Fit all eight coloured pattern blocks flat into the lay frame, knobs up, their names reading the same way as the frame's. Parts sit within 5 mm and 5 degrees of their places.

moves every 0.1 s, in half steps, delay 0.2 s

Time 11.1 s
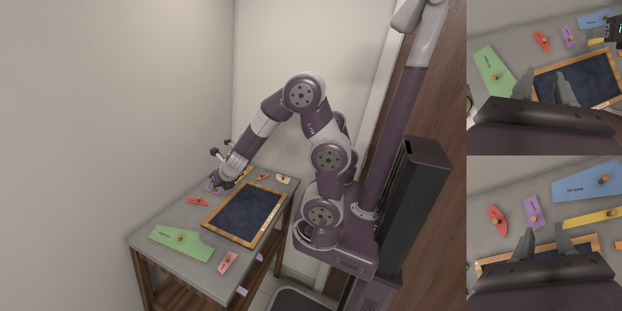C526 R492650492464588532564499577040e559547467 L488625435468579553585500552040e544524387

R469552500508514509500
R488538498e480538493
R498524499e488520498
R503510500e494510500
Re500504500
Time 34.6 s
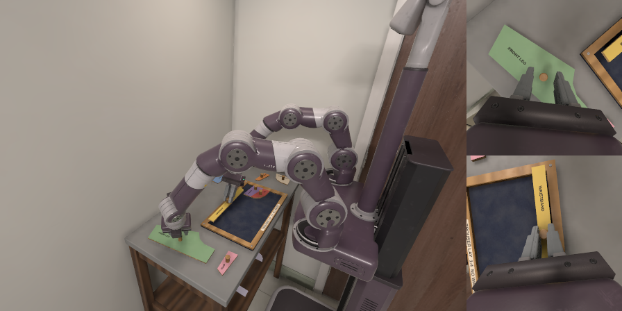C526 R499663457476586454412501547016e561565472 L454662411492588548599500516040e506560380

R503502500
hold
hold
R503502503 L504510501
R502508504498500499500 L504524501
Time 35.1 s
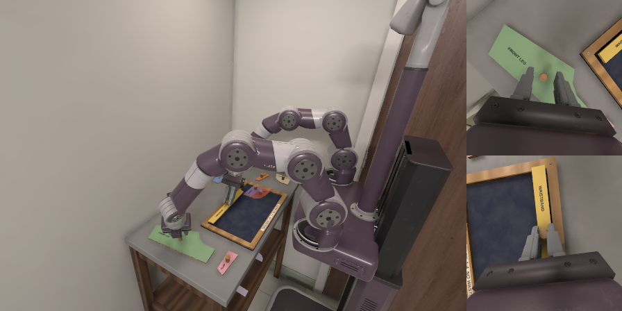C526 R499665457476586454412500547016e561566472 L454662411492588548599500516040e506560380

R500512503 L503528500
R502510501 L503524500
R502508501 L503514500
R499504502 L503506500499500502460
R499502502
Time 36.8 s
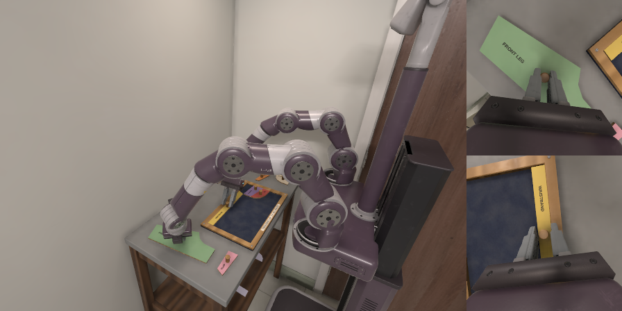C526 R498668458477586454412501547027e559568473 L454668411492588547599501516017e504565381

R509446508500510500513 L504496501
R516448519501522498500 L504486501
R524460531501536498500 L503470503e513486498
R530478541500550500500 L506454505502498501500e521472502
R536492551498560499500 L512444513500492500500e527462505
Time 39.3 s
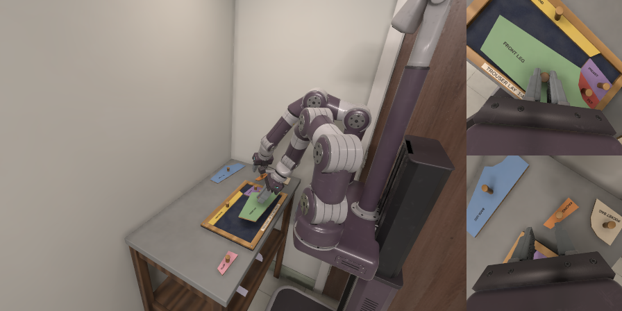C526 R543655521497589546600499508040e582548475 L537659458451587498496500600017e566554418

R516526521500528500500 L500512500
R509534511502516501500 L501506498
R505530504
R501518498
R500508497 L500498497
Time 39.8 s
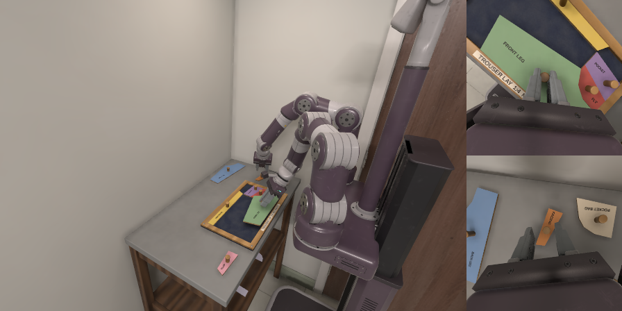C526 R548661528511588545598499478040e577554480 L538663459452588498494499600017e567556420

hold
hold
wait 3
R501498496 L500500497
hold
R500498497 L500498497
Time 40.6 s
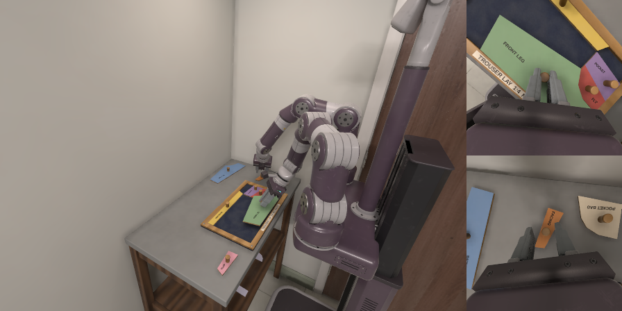C526 R548663528511588546598499478040e577555480 L538663459452588498495499600017e567557420

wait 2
R503510500 L501502498498498499500
R504522501 L501508498498496499500
R504528501 L501512498
R503524500 L503512500
R500514497500500500500 L507508504
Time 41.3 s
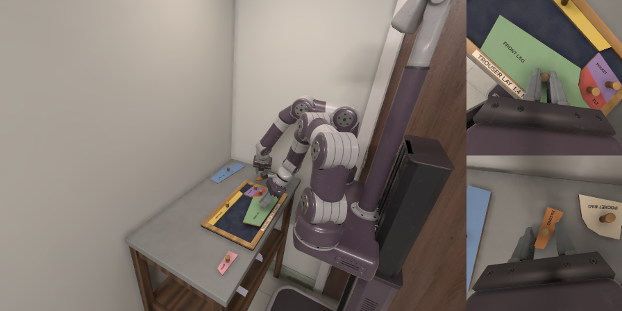C526 R548666528511588546598499478040e575559481 L538665458452588496493500600017e566558421

R500504497500500500460 L509504508
L506502505
hold
hold
hold
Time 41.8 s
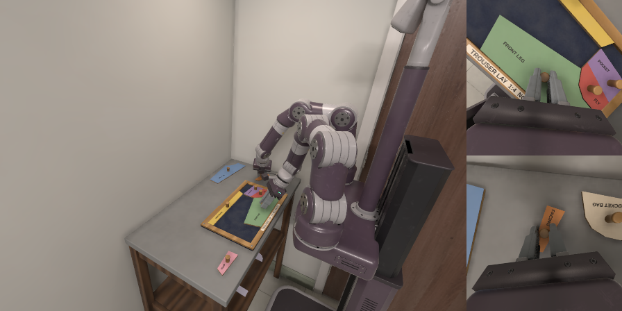C526 R548669528511588546598499478016e575560482 L539667460452588496493500600017e567560423

hold
R500486497 L501500498500500500510
R500472497 L501498498
R501456498500496500500
R501446498501490498500 L500494497
R501456498500476497500 L501486498
R500472497498462499500 L500474497
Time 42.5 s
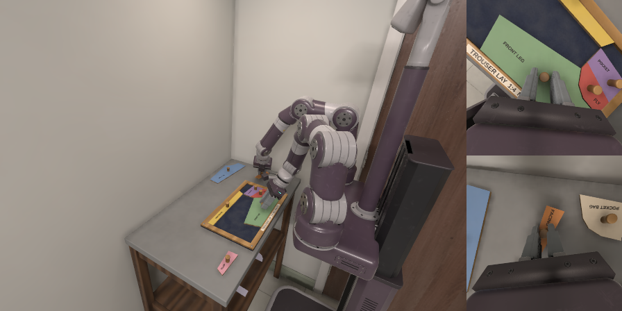C526 R548663528510588546598499481016e578554480 L539667460452588496493501600027e567559423

R498486499500448500500 L494456498500502497500
R500494497500438500500 L481444497500508497513
R500498494500434500500 L459450496500518494500
R500498494500432500500 L434466491499528492500
R498498496500432500500 L413482482499538489500
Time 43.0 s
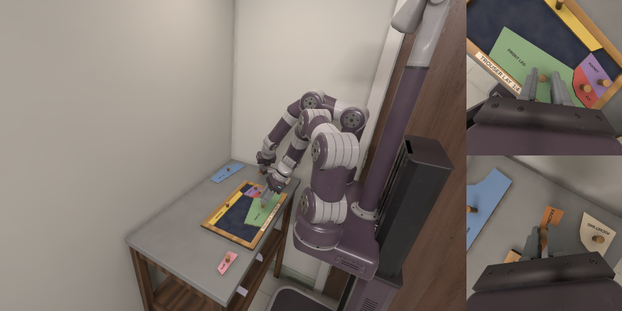C526 R548658529489589545597498526016e587549479 L536657460454589499498500600040e564551416

R500498494500432500500 L403494473499548489500
R498498490499432502500 L406498460499552492500
R497498482499432502500 L416498447498552496500
R494498458500432500500 L428498437498552499500
R487498432500432500500e503492500 L437498426500552500500e475488477
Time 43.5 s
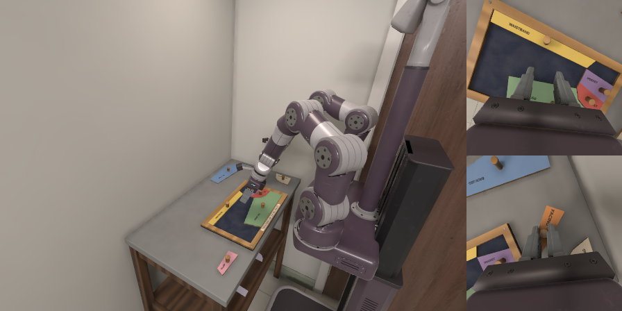C526 R546658527464589529561500579016e595549481 L512654453466593514538500593040e549543407

R480498402499432502500 L449498412500552503500
R474498382499432502500 L459498400503552505500
R473498367497430500500 L474498389506554505500
R473496365497430500500 L484496379508552506500e469494419
R474498363499430502500 L496498368510552506500e474502407
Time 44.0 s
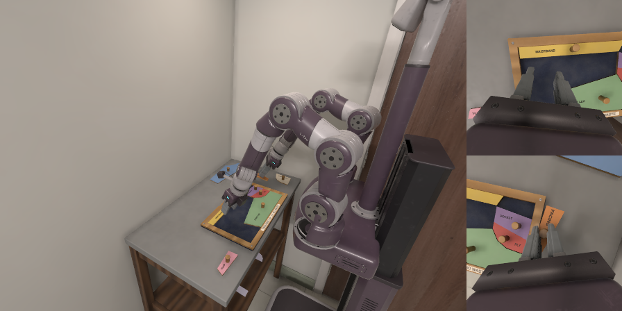C526 R541658504454589501501499600016e595548476 L498654430475592530578500563040e536538394

R476498364497430500500 L507500362513550506500
R474496366497430500500 L515506371513542506500
R474498366497432500500 L518516392510534503500
R474498366497432500500 L515530429507522501500
R476498367497432500500 L508538462503512500500
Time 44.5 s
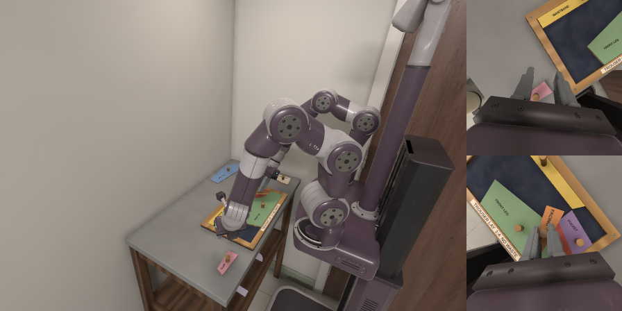C526 R534657467463589472440500580016e589547468 L498654396487586550597501523040e529540368

R475496369496432502500 L503534484
R476498373496432502500 L503522497
R479500383497438500500 L503510500
R481504398499450502500 L503502500500500500500
R485514427497466503500
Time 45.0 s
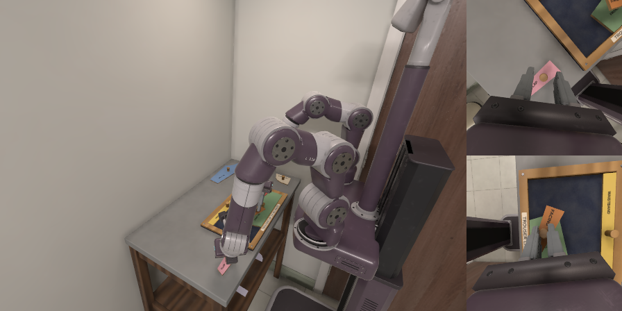C526 R528658432488589455404501527016e574550457 L500662388492584553599500515040e523547363

R492524457496480502500
R497524479497492500500
R498518493
R500510497500500503500
R500506497
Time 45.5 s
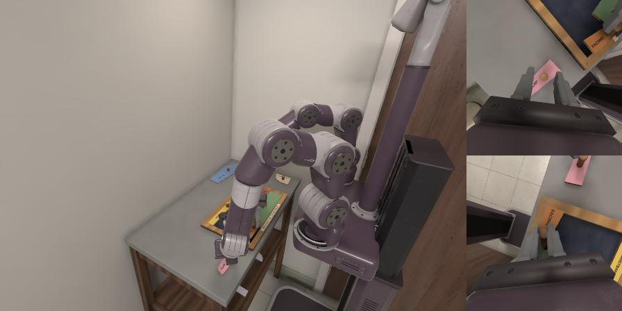C526 R525663418499588453400501503016e567557452 L500662388492584553599500515040e523547363

hold
R502500501
hold
hold
hold
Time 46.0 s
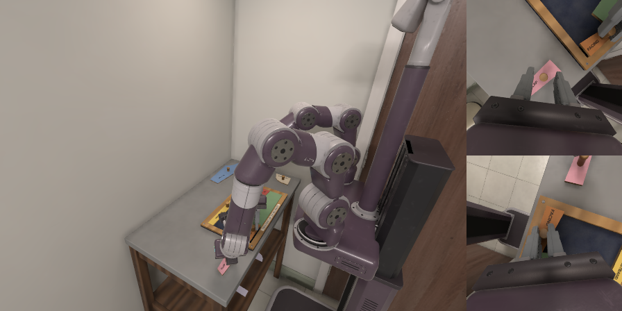C526 R525664418498588453400500503016e567557451 L500662388492584553599500515040e523547363

hold
R503500503 L503498503
hold
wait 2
R504502501
R505506504502500501500
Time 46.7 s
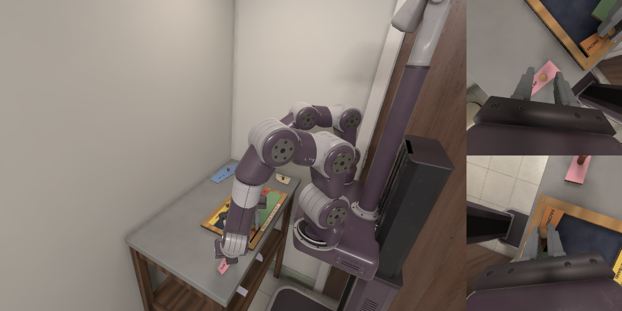C526 R525664418498588453400500503016e567557451 L500662388492584553599500515040e523547363

R505508504 L503510503
R503508503 L506522502
R502508501 L504528501
R503508500 L503524500
R504506498 L502514501
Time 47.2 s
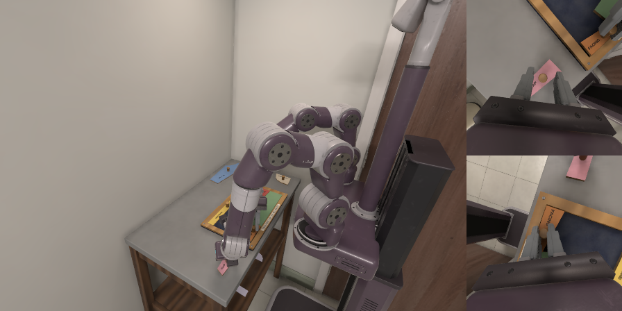C526 R525667419498588453400500503016e566559451 L500666388492584553599500515040e521550362

R504502498 L502504501499500502460
R506500500
R504500501 L503500500500500500500
hold
L503498500
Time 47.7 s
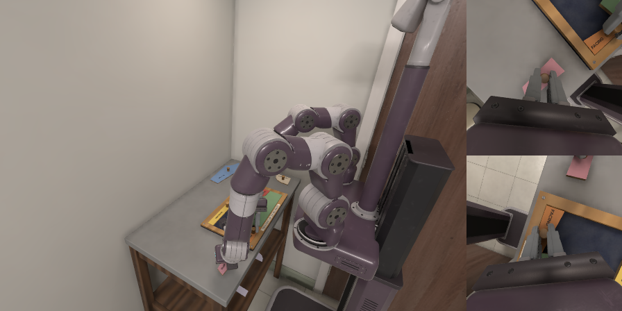C526 R526668418498588453400499504016e566559451 L500668388492584553599501515016e520552362

R503500500
hold
hold
hold
R503500500500500500511
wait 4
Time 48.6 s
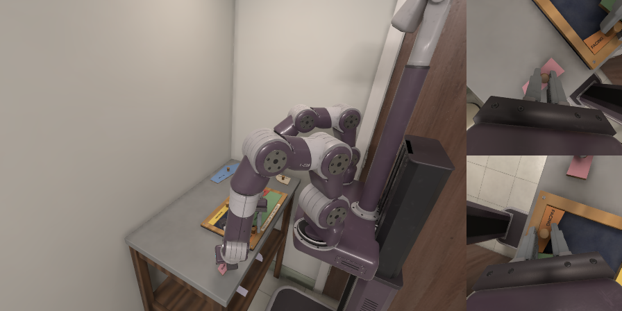C526 R526668418498589453400499504027e566560451 L500668388492584553599500515016e520552362

R503496500
R503488500 L502492501
R502476501 L502480501
R503458505500502500500 L503464505
R505440512500506500500 L505448512
R507428529498516499513 L511450533
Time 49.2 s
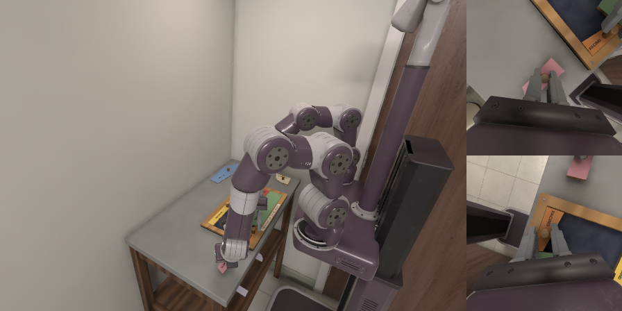C526 R526663418497588453400499504027e568556452 L500664389491584553599501515016e522549363

R510424553498530499500 L515464560
R515426578497546500500 L519480589500502500500
R516426599497558500500 L525490613502504501500
R518424612496566499500 L529496627
R520424619497570500500 L530498632503502500500
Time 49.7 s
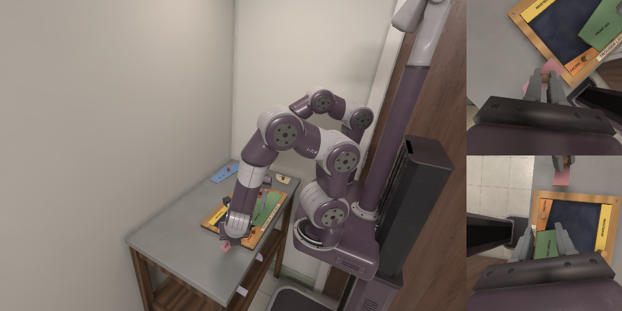C526 R528643435481587455407499537040e585541459 L504656408492585552599501514016e530542377

R520426619497570500500 L529496630503502500500
R520426616498570499500 L528496628
R518426618500570500500 L528496631503502500500
R519428620502570501500 L530496632503504500500
R520428622500570500500 L528498634
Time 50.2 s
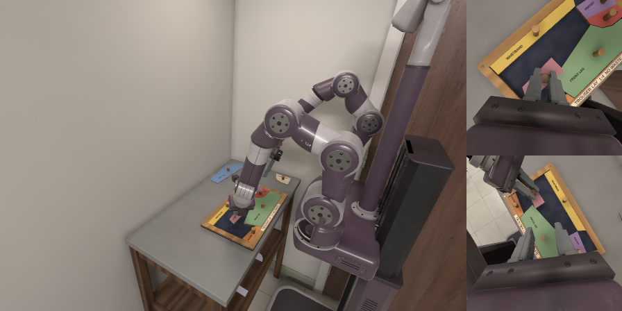C526 R533622467455585473449501586040e606527461 L511656443493585552599500512016e537543397

R520428619500570500500 L528498631502502501500
R518434615502568501500 L528496631502502501500
R517448604502560501500 L527496633503504500500
R513468581502548501500 L525498626
R509486555503532500500 L524502612503502500500
